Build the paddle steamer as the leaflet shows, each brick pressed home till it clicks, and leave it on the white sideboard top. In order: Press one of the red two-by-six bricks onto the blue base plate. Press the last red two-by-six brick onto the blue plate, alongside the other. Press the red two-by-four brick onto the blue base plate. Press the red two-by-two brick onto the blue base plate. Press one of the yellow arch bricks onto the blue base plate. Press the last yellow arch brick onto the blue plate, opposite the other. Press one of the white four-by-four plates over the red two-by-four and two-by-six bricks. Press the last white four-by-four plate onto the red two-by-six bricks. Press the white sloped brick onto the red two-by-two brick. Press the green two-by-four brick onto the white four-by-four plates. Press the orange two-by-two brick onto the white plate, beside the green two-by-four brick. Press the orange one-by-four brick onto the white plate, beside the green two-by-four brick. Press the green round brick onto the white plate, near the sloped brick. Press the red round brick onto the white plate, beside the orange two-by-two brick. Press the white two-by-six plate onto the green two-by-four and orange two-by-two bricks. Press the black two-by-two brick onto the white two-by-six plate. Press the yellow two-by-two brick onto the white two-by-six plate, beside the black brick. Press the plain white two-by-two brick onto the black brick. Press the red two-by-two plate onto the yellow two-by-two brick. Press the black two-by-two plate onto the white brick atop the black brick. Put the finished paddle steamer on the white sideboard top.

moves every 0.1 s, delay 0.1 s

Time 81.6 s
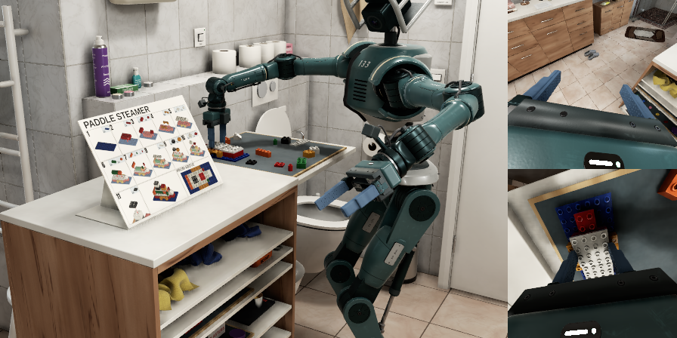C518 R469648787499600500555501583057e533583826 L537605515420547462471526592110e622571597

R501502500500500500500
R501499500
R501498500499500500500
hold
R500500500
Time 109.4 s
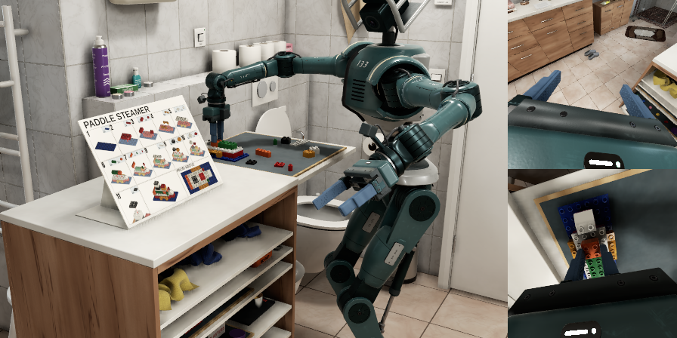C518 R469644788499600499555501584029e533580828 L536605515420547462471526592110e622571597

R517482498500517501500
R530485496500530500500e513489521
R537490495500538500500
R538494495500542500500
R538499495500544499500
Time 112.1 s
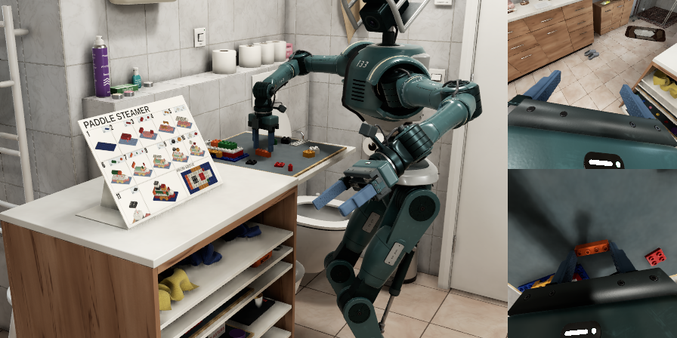C518 R512653783500600500572500431061e550581847 L536605515420547462471526592110e622571597

R500502500
R500502500500500500460
R500502500500500500460
R500502500500500500460
R500502500500500500490
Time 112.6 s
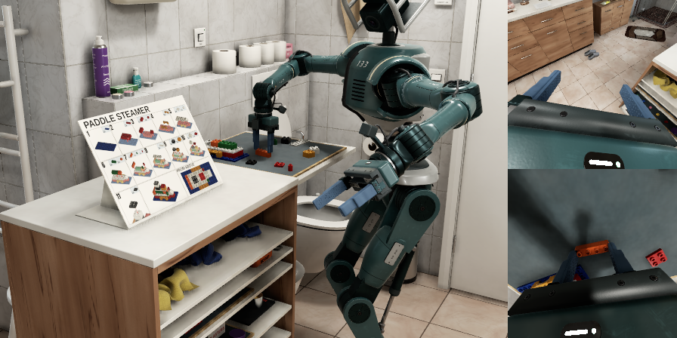C518 R511653783500600500573500431057e550581847 L536605515420547462471526592110e622571597

R500502500500500500490
R500502500500500500490
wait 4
R500493500500501500500
R499484500500505500500
R496475499500517500500
R494471498500529500500
R488473495500537500500
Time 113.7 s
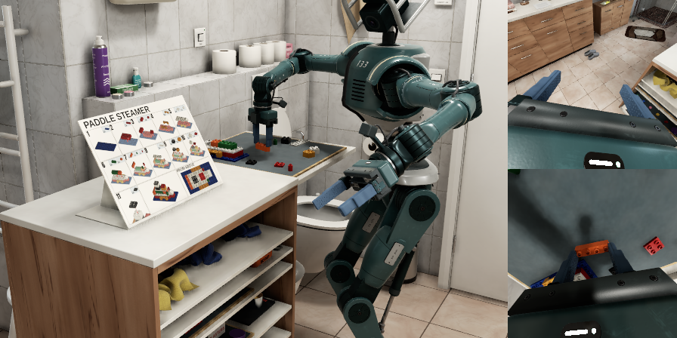C518 R510644783500600499555500416057e550579847 L536605515420547462471526592110e622571597

R482479493500540500500e488492490
R477487492500541500500e486493487
R475493491500541501500e485496485
R474498490500540501500e484499483
R473501490500539501500
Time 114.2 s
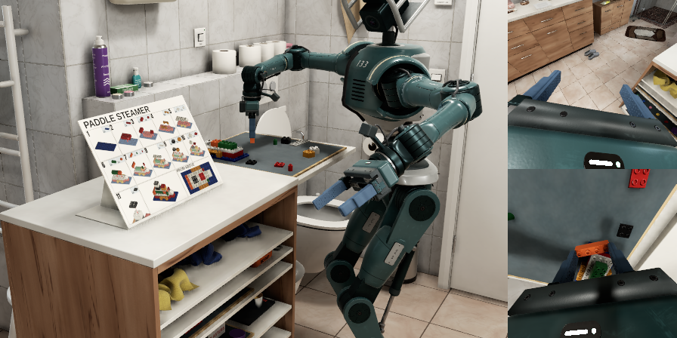C518 R499637779500600499485499401057e543576840 L536605515420547462471526592110e622571597

R474505491500535501500
R478509492500528501500
R487511495500517500500
R495510498500507500500
R499507500
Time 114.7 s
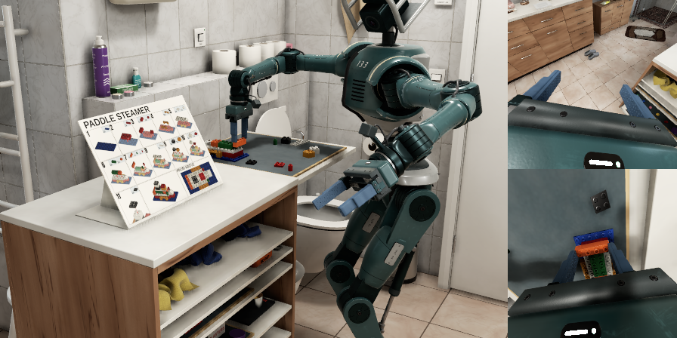C518 R490641775499600500446499416057e538578834 L536605515420547462471526592110e622571597

hold
R501501500500500500500
hold
hold
hold
R497501501
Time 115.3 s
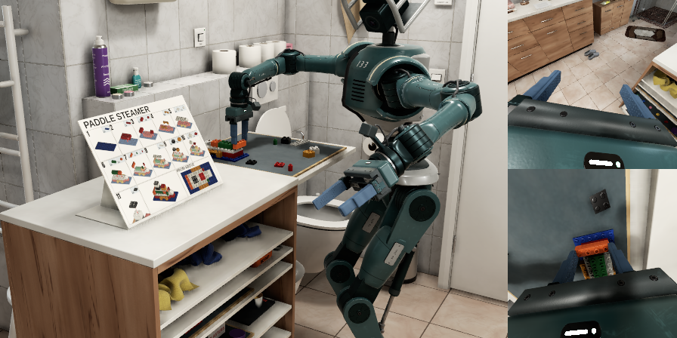C518 R490642775499600500446499416057e538579834 L536605515420547462471526592110e622571597

R494501502500500499500
R493501502500499499500
R495501502
R497501501
R499502500
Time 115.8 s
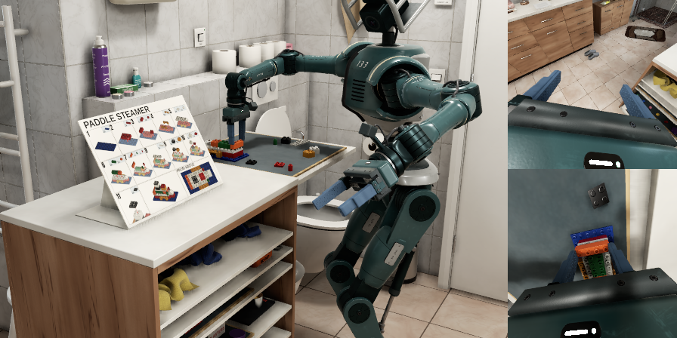C518 R487643776500600500447500415057e537579833 L536605515420547462471526592110e622571597

R500503499
R500504500
R500506500
R501509501500500499500
R501513501
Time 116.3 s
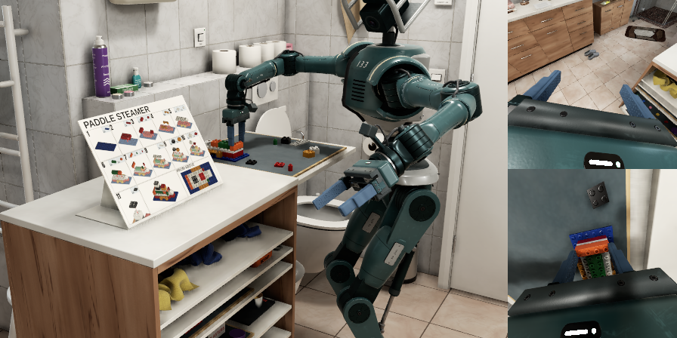C518 R487644776500600499447499415057e537580833 L536605515420547462471526592110e622571597

R501516502
R502515502
hold
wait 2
R501508501500500499500
R500502500500500500500
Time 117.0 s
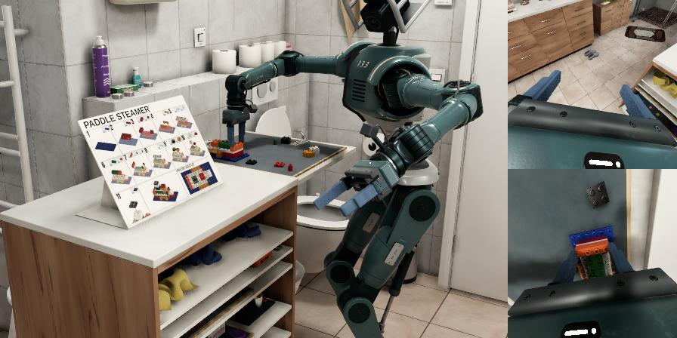C518 R487645776499600499447499415057e537580833 L537605515420547462471526592110e622571597

R500500500
R500500500500500500510
R500500500500500500504
hold
hold
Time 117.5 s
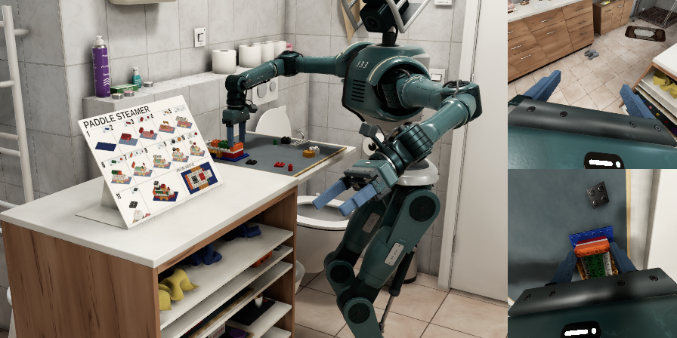C518 R487645776500600499447499415061e537580833 L536605515420547462471526592110e622571597

hold
hold
R501492501
R504483505500500500460
R516480520500500500460
R530484537500500500460
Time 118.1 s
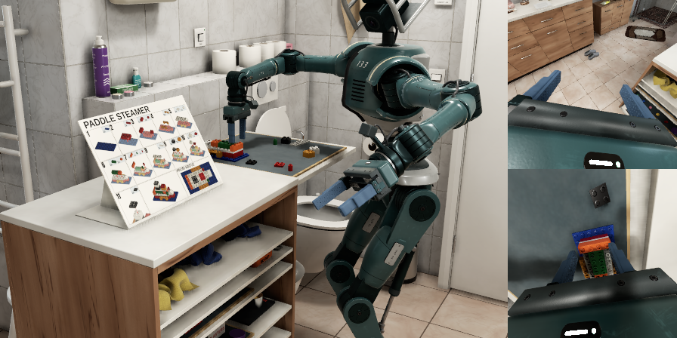C518 R490639779500600500447499415049e540578837 L536605515420547462471526592110e622571597

R540491548500500500464e544494545
R543496551e551495542
R544499552
R544501552
R544506552
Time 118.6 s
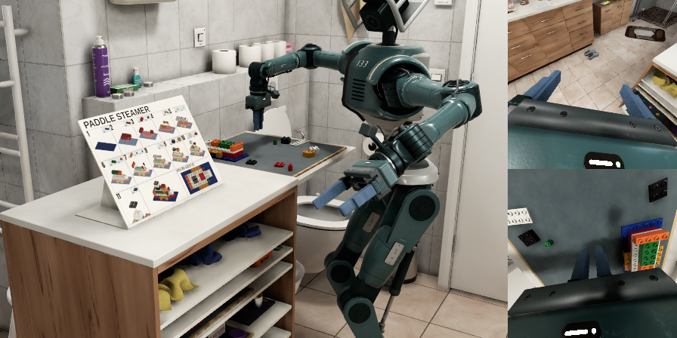C518 R511637805499600499447499415013e567576858 L536605515420547462471526592110e622571597

R542512549501501499500
R533522538
R522529525
R510526513
R503518505
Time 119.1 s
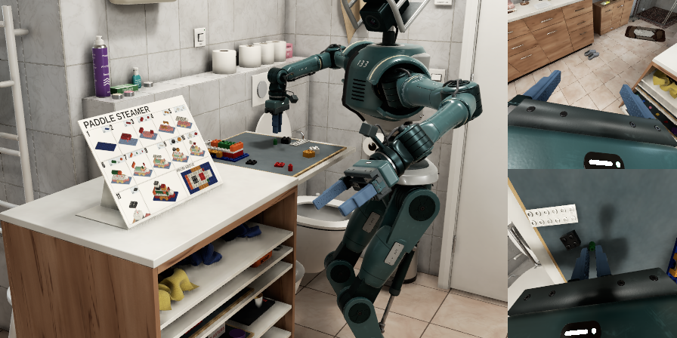C518 R526648822500600500446500416013e588578864 L536605515420547462471526592110e622571597

R500509501
R500504500
hold
hold
hold
R497502499
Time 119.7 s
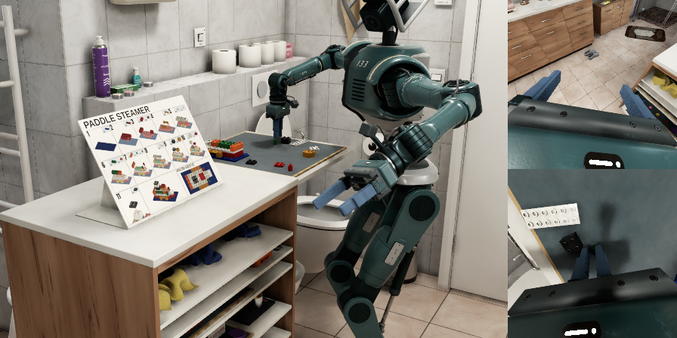C518 R526650823500600500446500416013e588578864 L536605515420547462471526592110e622571597

R495503499
R496504500
R498504500
R500506500
R500507500
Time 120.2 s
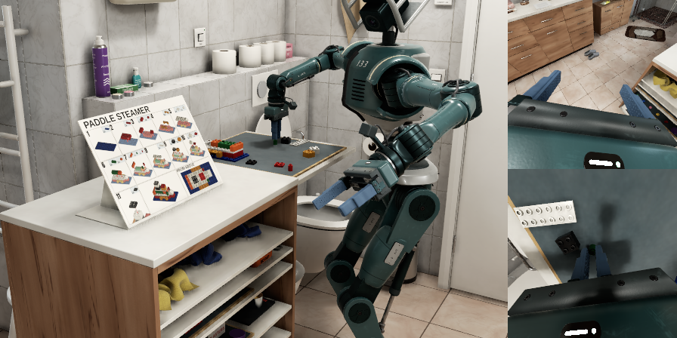C518 R525652822500600500446500416013e586578863 L536605515420547462471526592110e622571597

R500505500
hold
hold
R500503500500500500487
hold
hold
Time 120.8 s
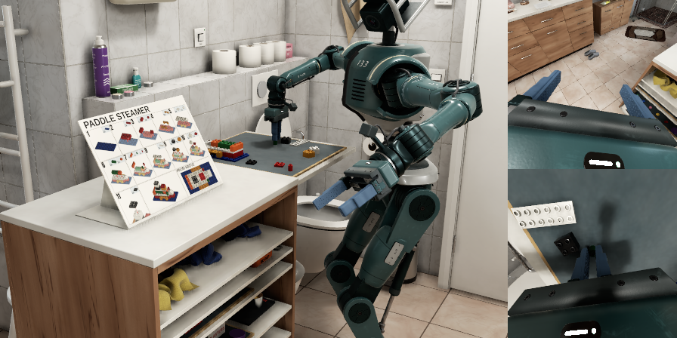C518 R525653822499600500446500416009e586578863 L536605515420547462471526592110e622571597

hold
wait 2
R500493500500498500500
R498481499500495500500
R486468494500486500500
R474464488500476500500
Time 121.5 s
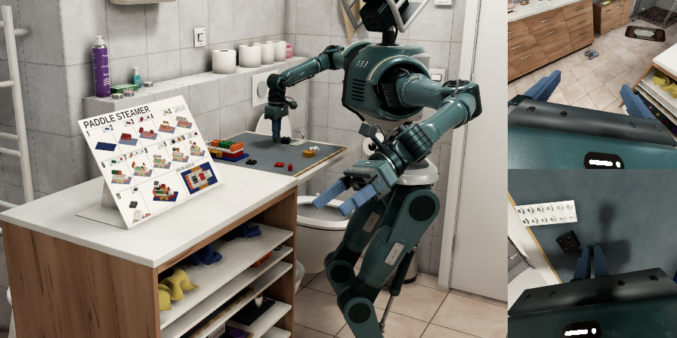C518 R524648822499600500451500413008e585578863 L536605515420547462471526592110e622571597

R461472483500467499500
R454483480500462499500e453495485 Le500501500
R451493479500460500500e451496480
R450497479500459501500e454497478
R451500479500459500500e457499474
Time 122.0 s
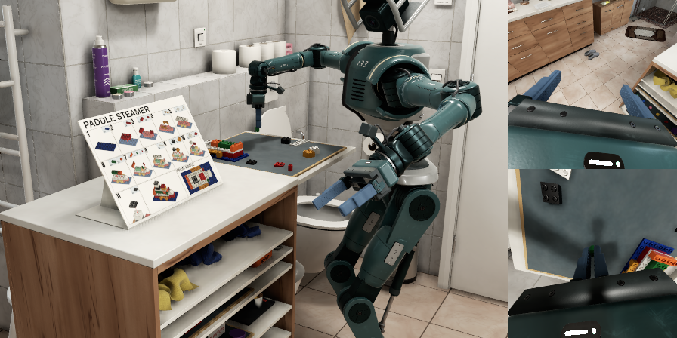C518 R502637813500600500512500401008e562576855 L536605515420547462471526592110e622571597

R451501479500459500500e457499471
R450502479499460501500
R450503478499462501500
R454505480500469501500
R462508484500477501500
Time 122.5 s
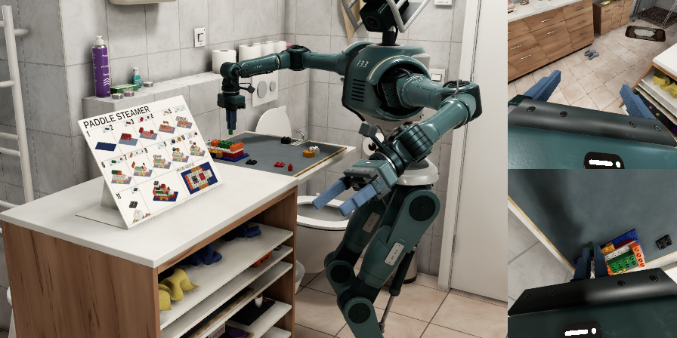C518 R477638801500600499573499432008e540577838 L536605515420547462471526592110e622571597

R477511491500486501500
R490512497500494501500
R498509500
R500504501500500500500
R500501500
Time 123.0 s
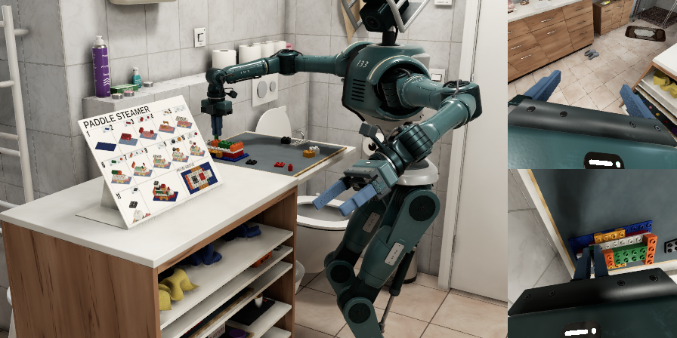C518 R468642798499600499584500446008e536579832 L536605515420547462471526592110e622571597

hold
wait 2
R498501498
R496502496500499500500
R496502496
R498502499
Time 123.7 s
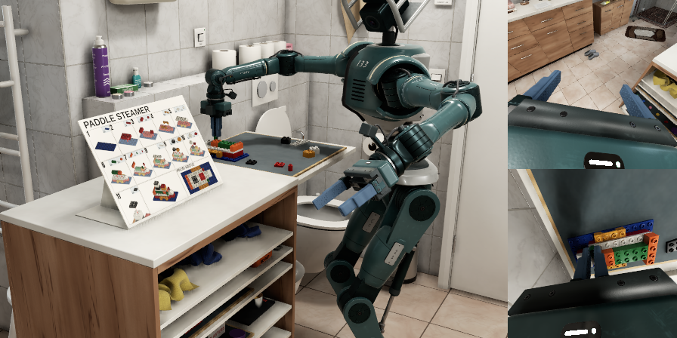C518 R467643797500600499585500447008e535579830 L536605515420547462471526592110e622571597

R500503500
R500504501
R500506500
R501509501
R501513501
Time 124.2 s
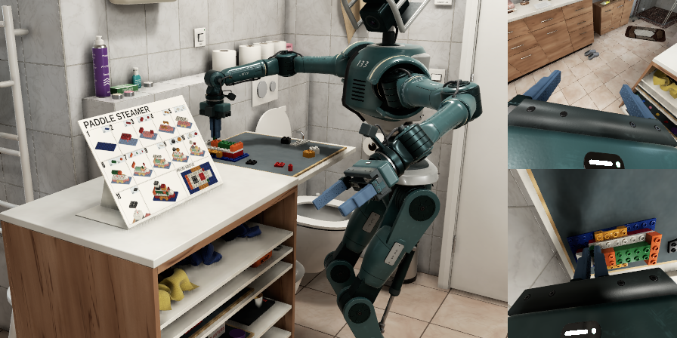C518 R467644797499600499585500447008e535580830 L536605515420547462471526592110e622571597

R502516501
R502517501501500498500
hold
hold
hold
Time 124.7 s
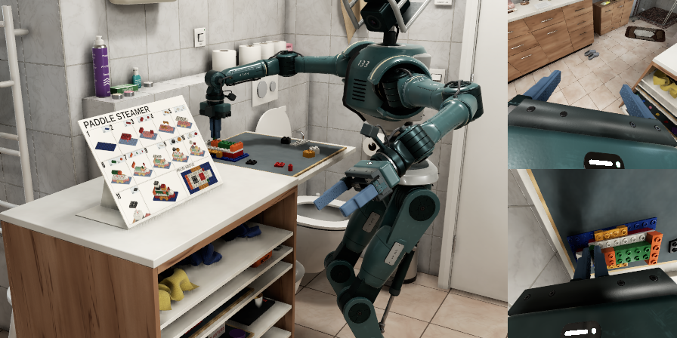C518 R467644796498600500585501447008e535580830 L537605515420547462471526592110e622571597

R501508501500500499500
R500500500500500500500
R500498501
R501498501499500500500
hold
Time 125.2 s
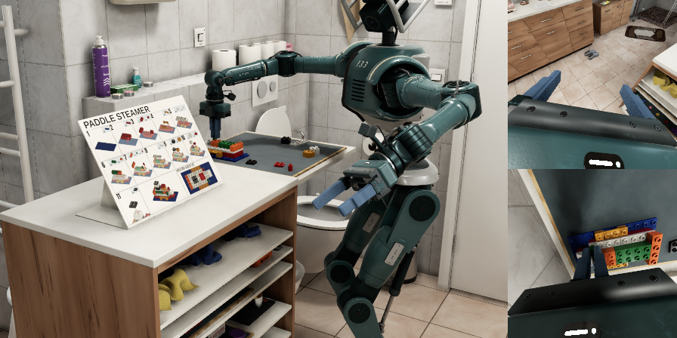C518 R467643797499600499585501447008e535580831 L536605515420547462471526592110e622571597

R500500500
R500502500
R500503500
hold
R501502501
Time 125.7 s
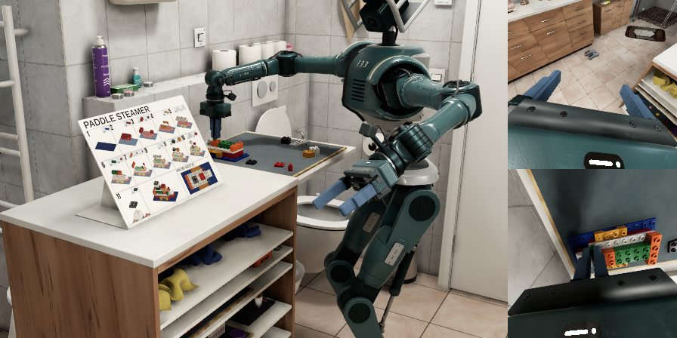C518 R467644797499600499585501447008e535580831 L536605515420547462471526592110e622571597

hold
hold
R500505500
R500509500500500499500
R500511500
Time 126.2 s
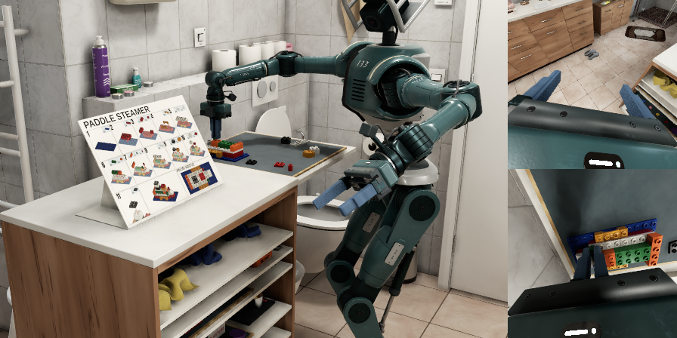C518 R467645797499600499585500447008e535581831 L536605515420547462471526592110e622571597

R501513500
R501514500
hold
R501514501501500498500
hold
hold
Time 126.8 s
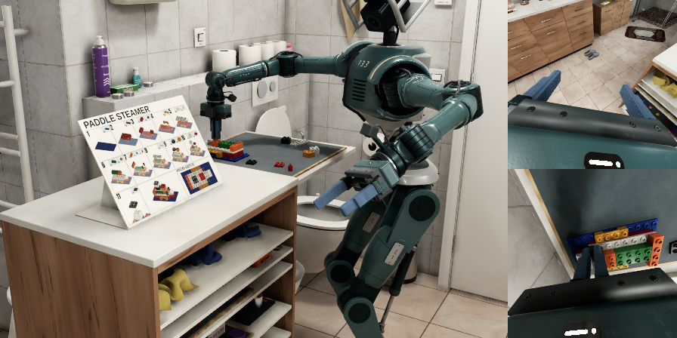C518 R467645797499600499584501446008e535581830 L537605515420547462471526592110e622571597

R501510500500500499500
R500507500
R500503500500500500500
R500500500
hold
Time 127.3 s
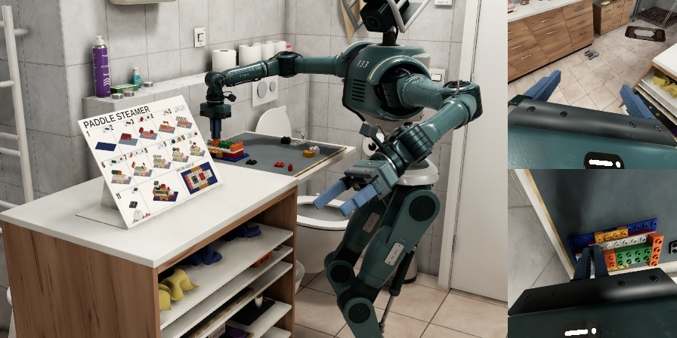C518 R467645797499600499584501446008e535581831 L536605515420547462471526592110e622571597

hold
R500500500500500500510
R500500500500500500504
hold
R500500500
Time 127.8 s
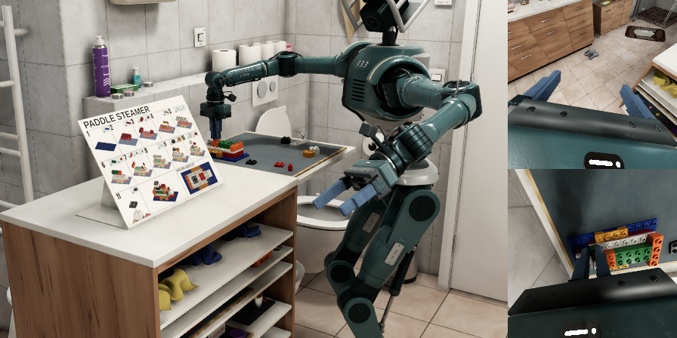C518 R467645797499600499584501446012e535581831 L536605515420547462471526592110e622571597

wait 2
R500492499500499500500
R504484496500497500500
R516481484500490500500
R530484472500483500500
R539490464500478500500e506492510
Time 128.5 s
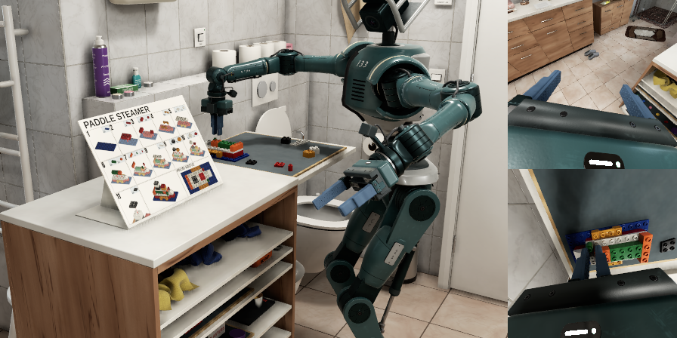C518 R472639792499600499589501455012e537578833 L536605515420547462471526592110e622571597

R542495461500474499500e504494506
R542499461500471499500e501497500
R542501460500469499500
R541501461500469499500
R541500461500468499500
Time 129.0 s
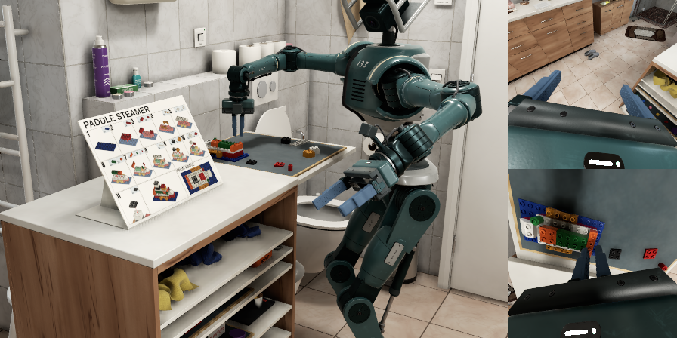C518 R493637773499600499600501503012e538576834 L536605515420547462471526592110e622571597

R541500461500468500500
R541500461500468500500
R541501461500469499500
R541502461500470499500
R541507461500472500500e484501471
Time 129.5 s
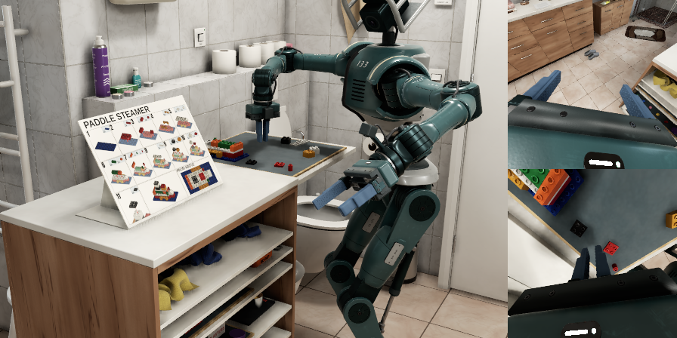C518 R515637752500600500582500557012e532577825 L536605515420547462471526592110e622571597

R539514463500474500500
R530523472500479499500
R520528482500484499500
R509524492500491500500
R503516497500496500500
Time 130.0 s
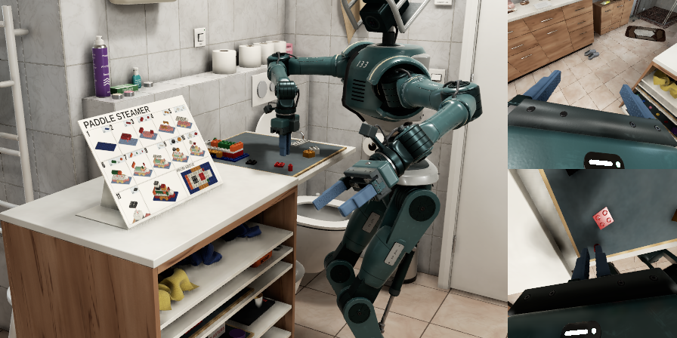C518 R531647738500600500555500584012e526582812 L536605515420547462471526592110e622571597

R500508500
R500504500
hold
hold
hold
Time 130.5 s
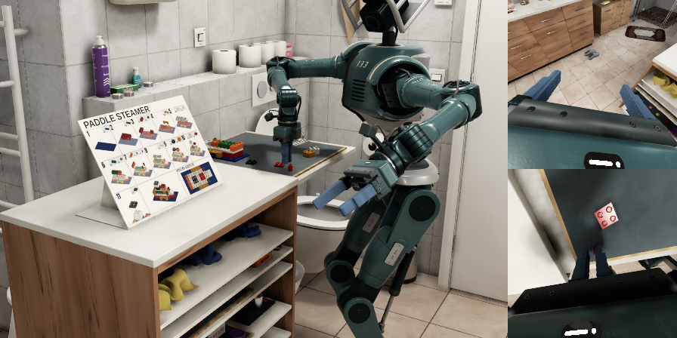C518 R531650738500600500553500585012e526583812 L536605515420547462471526592110e622571597

R504501501
R508503503499500500500
R507504503
R503505501
R501506500
R500507500
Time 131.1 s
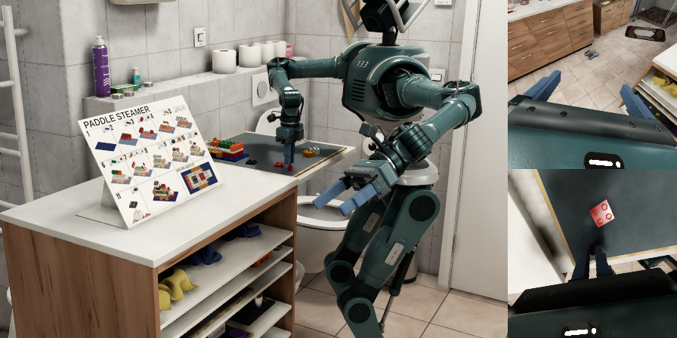C518 R533652739500600499553500585012e527584813 L536605515420547462471526592110e622571597

R500505500
R500503500500500501488
hold
hold
hold
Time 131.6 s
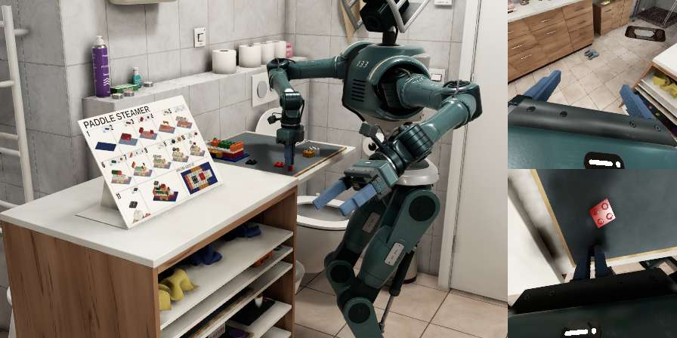C518 R533653738499600499553501585009e527585813 L536605515420547462471526592110e622571597

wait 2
R500493500
R499481501
R493463504
R486454509
R471459518
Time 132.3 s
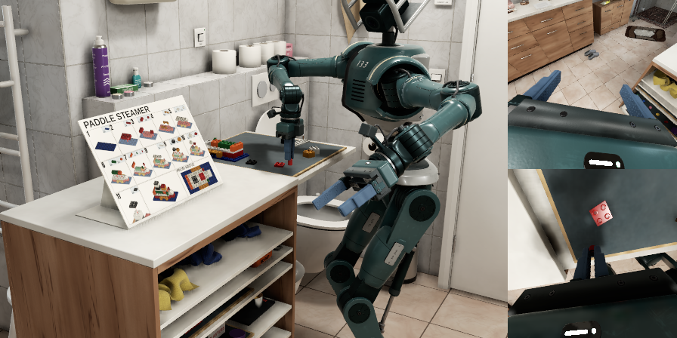C518 R531642740499600499553501585009e527578816 L536605515420547462471526592110e622571597

R458471526
R449484532
R447493534500500500500e511494520
R446499534
R446500534
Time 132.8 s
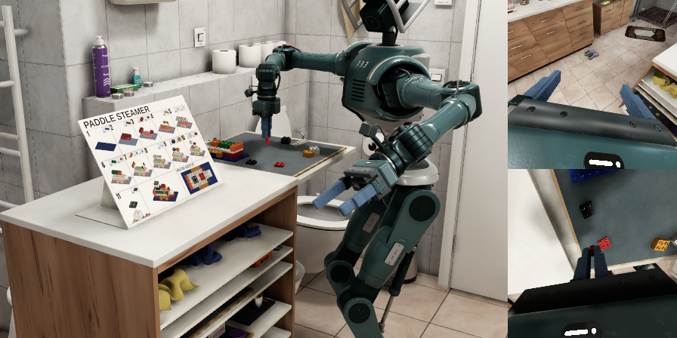C518 R508631754500600499553501585009e533573827 L536605515420547462471526592110e622571597

R446501534500500500500
R446501534
R446501534
R446501534
R446504534
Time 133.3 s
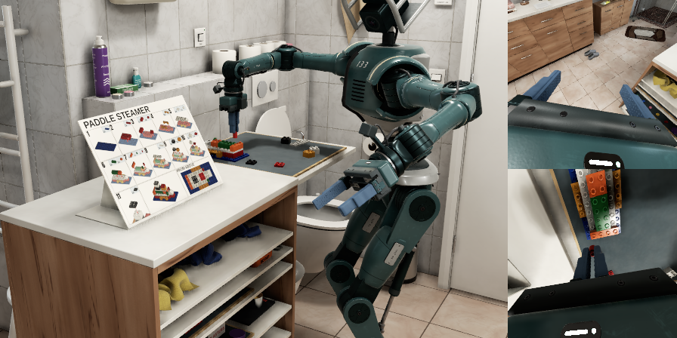C518 R480631772500600498553501585009e532575826 L536605515420547462471526592110e622571597

R449509532
R460518525
R473525516
R486524507
R495517501
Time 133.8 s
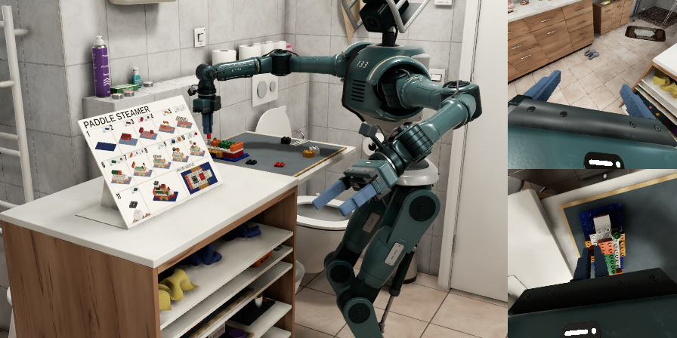C518 R459639785500600499553501585009e528579817 L536605515420547462471526592110e622571597

R499509499500500500500
hold
R500501500
hold
hold
hold
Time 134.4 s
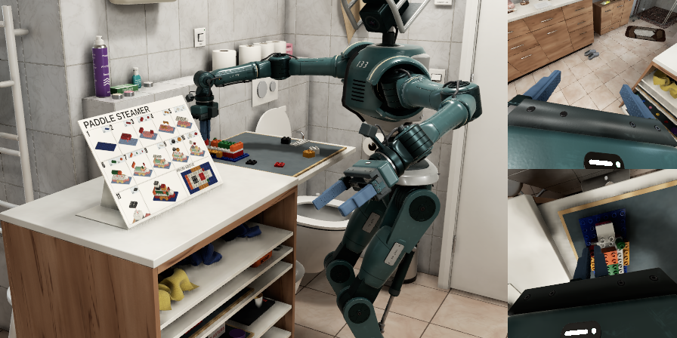C518 R458642785500600499553501585009e528581816 L536605515420547462471526592110e622571597

R502501502
R503502504
R503502503501501500500
R501502501
R500502500500500500500
R500504500
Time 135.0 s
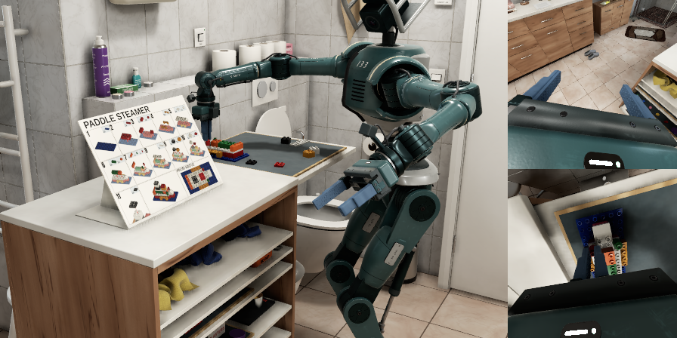C518 R459643786500600499554501584009e528581818 L536605515420547462471526592110e622571597

R501506501
R501509500500500499500
R501512500
R501514501
hold
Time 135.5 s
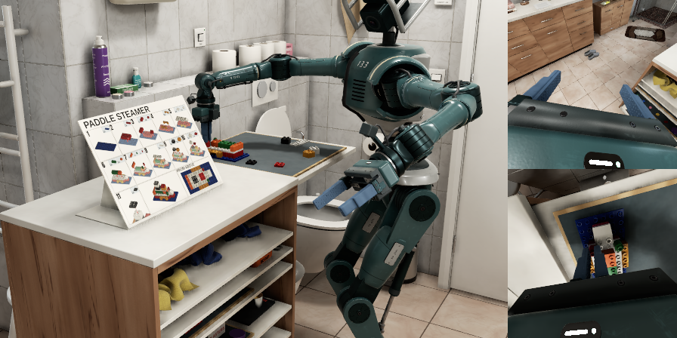C518 R459645786500600499554501584009e528582817 L537605515420547462471526592110e622571597

hold
hold
R501511500
R501507500
R501504500500500500500
R500501500
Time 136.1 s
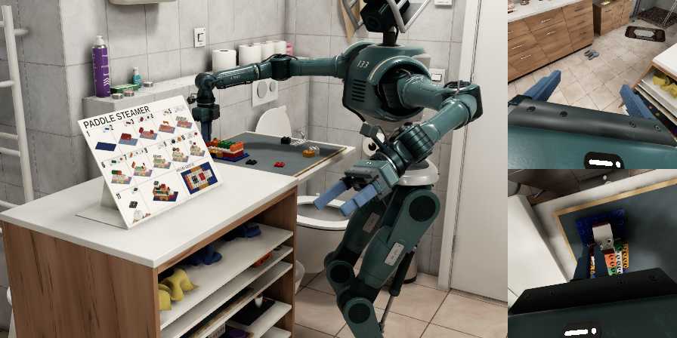C518 R459645786500600499554501584009e528582818 L536605515420547462471526592110e622571597

R500500500
hold
hold
R500500500500500500510
R500500500500500500504
hold
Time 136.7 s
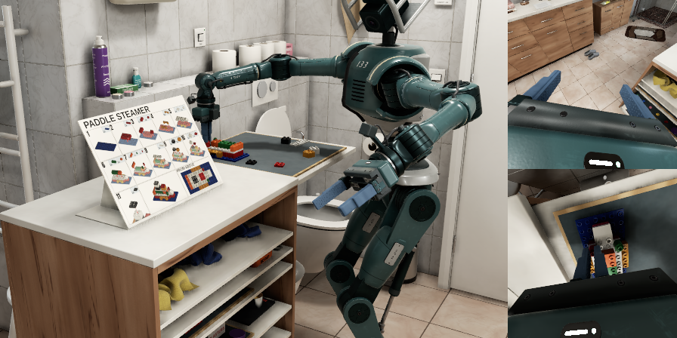C518 R460644786499600499554501584014e528582818 L536605515420547462471526592110e622571597

hold
hold
hold
R500495500 L498497508501503499500
R500491500 L496494518501507498500
R500488500 L494494535502513495500
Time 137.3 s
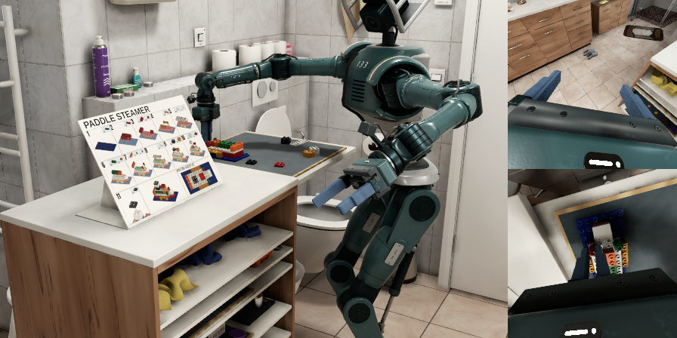C518 R459643786499600499554501584013e528581818 L535604518419548466476526594110e623570597

R501489500 L491496551503520493500
R500493500 L489499561503525490500
L488501564502529489500
L489503564501531488500
R500500499 L490503563500532488500
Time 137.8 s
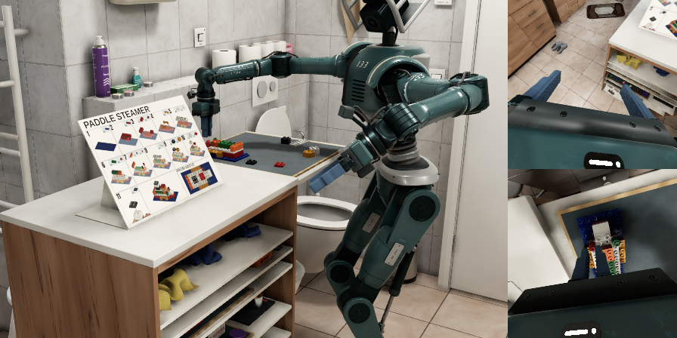C518 R460640786500600499554501584013e528579818 L530603548422563503522523595110e626566598

L492503562499533487500
R500500500 L493503561497534487500e481508494
L493503559495535487500
L493502557494536488500
L495502555492535489500
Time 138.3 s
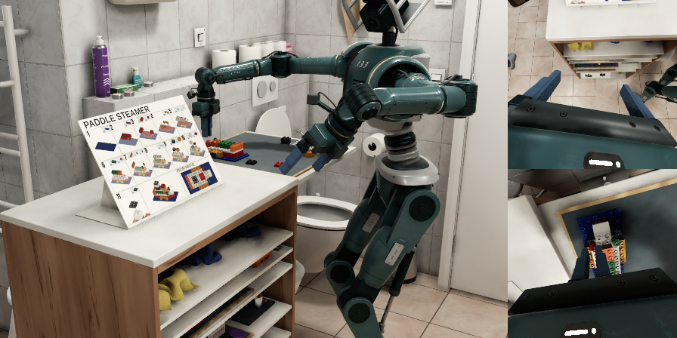C518 R460640786499600499554501584013e528579818 L526604579453580537577516562110e616570596

L495502554490535490500
L495501553489535492500
L494501552489535493500
L493501551488535495500
L492502551487534497500
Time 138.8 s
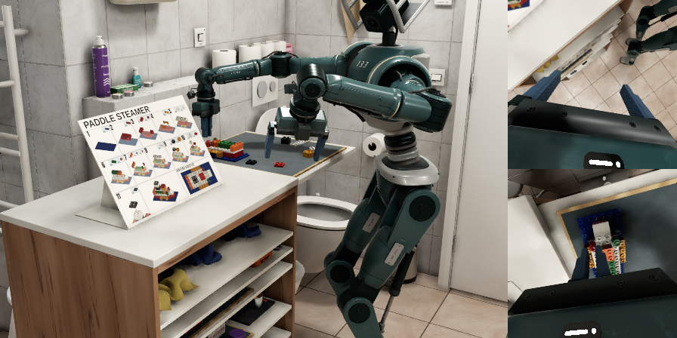C518 R460640786500600499554501584013e528579818 L524605606490592537600510501110e599578595

L492501551487534499500e462510505
L491501552487533500500
L490501552488532501500
R500500500 L489504552488531503500e461503512
L489511552489530504500e466496512
